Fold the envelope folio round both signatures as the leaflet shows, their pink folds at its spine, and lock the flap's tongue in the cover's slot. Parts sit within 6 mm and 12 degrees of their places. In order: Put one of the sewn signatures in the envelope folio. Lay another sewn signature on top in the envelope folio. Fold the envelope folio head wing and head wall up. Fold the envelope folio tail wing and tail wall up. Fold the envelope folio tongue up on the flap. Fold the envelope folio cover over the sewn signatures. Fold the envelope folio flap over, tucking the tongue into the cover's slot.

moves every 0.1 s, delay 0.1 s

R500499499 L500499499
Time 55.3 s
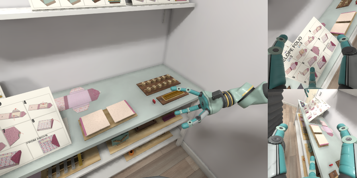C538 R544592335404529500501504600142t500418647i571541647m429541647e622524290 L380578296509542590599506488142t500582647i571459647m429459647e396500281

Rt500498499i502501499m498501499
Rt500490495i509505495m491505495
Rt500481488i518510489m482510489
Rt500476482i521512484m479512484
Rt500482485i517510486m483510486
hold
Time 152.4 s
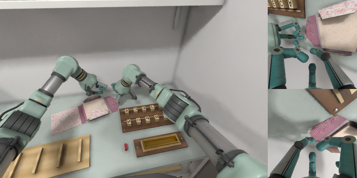C539 R476631397462588527411473463010t500499647i517510609m484510609e541581324 L454615390540587529441549436009t500500647i516490608m484490608e411584307

R514507502501496497500 L515508511503506502500
R523514506501492495500 L527519523505512504500
R521519505501493496500 L531530526505513504500
R510517502 L524535520505509504500
R503511498 L514539510503505502500
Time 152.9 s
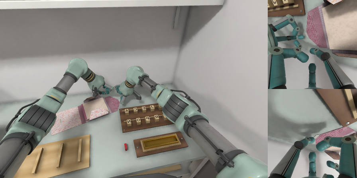C539 R481636399464590525413477456010t500499647i517510609m484510609e540581324 L461622397541587528432550445009t500500647i516490608m484490608e422583311

L506538502502502501500
L501532498
L499523498
Rt500498502 L500510498
hold
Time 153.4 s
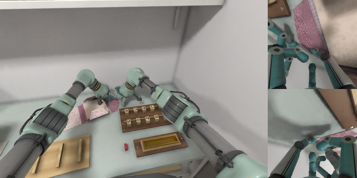C538 R482638400464590526413478455010t500501646i517510609m484510609e540582324 L464638400541587529429550450011t500497646i516490608m484490608e431586312

Rt500497502 L501502497t500504502
hold
Lt500506502
R498501496 Lt500506503
R495501494t500496502 Lt500507504
R493500493 Lt500507504
R493501493 Lt500508504
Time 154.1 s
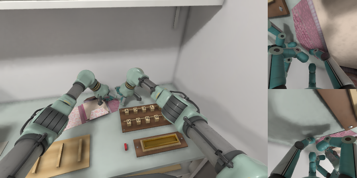C538 R481638400464590526413478456010t500501646i517510609m484510609e539582324 L464639400541586529429550450011t500497645i516490608m484490608e431586313

R495501494 Lt500508504
Lt500509505
hold
Lt500509505
Rt500499501 Lt500509505
hold
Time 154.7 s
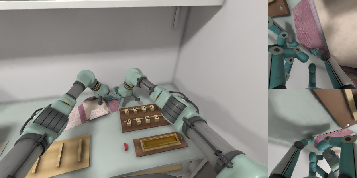C538 R480638399464590526413478456010t500499647i517510609m484510609e539583324 L464638400541586529429550450010t500498646i516490608m484490608e431586313

Rt500500501 Lt500510505
hold
R499499497 Lt500510505
R499496497t500499500
R499495497t500500499 Lt500511505
Rt500501499
hold
R500497498t500503499
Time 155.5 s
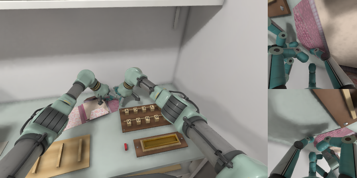C538 R480637399464590525413478456011t500498648i517510609m484510609e539582324 L465638400541586529429551450010t500499646i516490608m484490608e431586313

R499497497t500503498 Lt500511506
R498497497t500502499
hold
R500498498 Lt500512505
Rt500499500 Lt500512505
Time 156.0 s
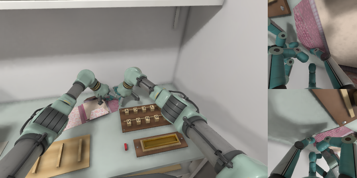C538 R479636398464590525413478456010t500501646i517510609m484510609e539582324 L465638400541586530429551450010t500499647i516490608m484490608e431586313

hold
hold
R505499501
R508501503
R507504502
R504507500 Lt500512506
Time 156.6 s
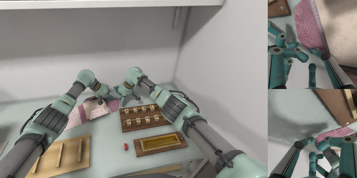C538 R481637399464590525413478456010t500500646i517510609m484510609e539582324 L465638400541586530430551450009t500500646i516490608m484490608e431586313

R499505497
R497502496
R494501494
R494500494
Rt500500501 Lt500513505
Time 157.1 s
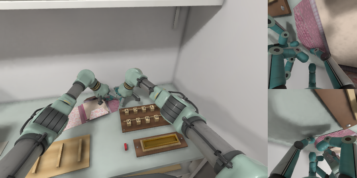C538 R480638399464590526413478456010t500499646i517510609m484510609e538582324 L465638401541586530429551450009t500500647i516490608m484490608e431586313

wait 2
Lt500512505
Rt500502499
Rt500503499
hold
R497501496
R497500496
R497498496t500503498
R497498497t500504498 Lt500511505
R498497497
